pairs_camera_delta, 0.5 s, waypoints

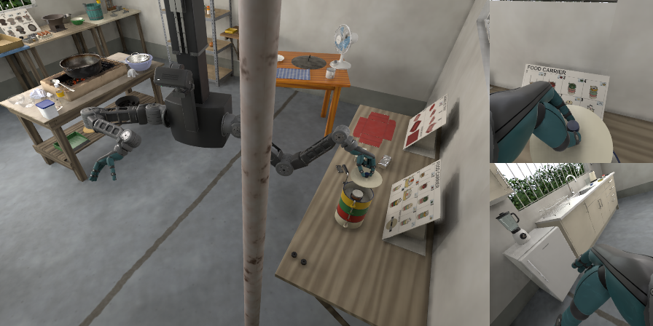R -656 70 1320, -3 97 -25, -98 1 18, 96, tips 15 -12 123, 21 106 124, 4 106 125, -13 107 122. L 571 51 1337, 8 99 7, -100 8 2, 8, tips 15 -31 124, 15 -63 125, 7 -45 63, -10 -43 56. Base. Camera 1219, -1 -75 -66

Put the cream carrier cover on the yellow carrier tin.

R: position x=+0 y=+0 z=+0 rotation rx=+0.0 ry=+0.0 rz=-0.1 | L: position x=-26 y=+52 z=+8 rotation rx=-0.3 ry=+2.1 rz=+2.5 grip=-8 thumb thumb_x=+3 thumb_y=-17 thumb_z=-5 index index_x=+3 index_y=+17 index_z=-6 ring ring_x=+0 ring_y=+0 ring_z=+0 | base forward=+0 left=+0 turn_left=+0.0
